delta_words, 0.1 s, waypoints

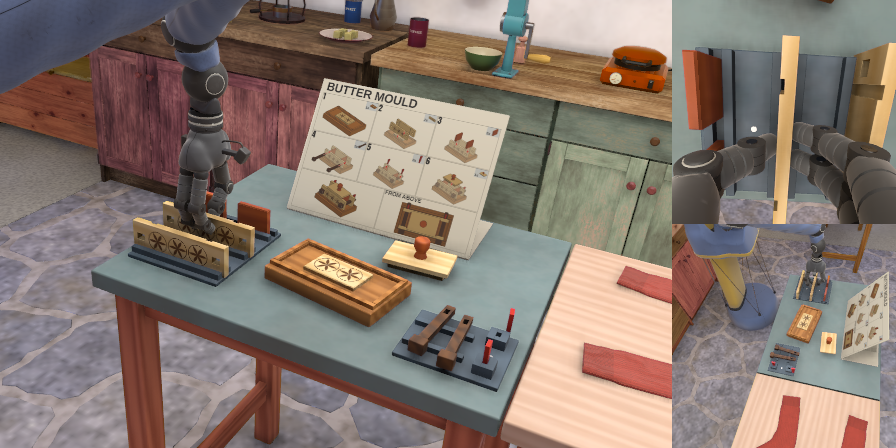R -199 594 1155, 0 100 -1, -44 -1 -90, 9, tips 0 -16 176, 15 15 178, -15 15 178. Base. Camera 652, 3 45 89, 100 -7 0

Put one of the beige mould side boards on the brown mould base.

R up 1 away 1 cw 1 close 9t500515493i500489495m500489495 B500501500
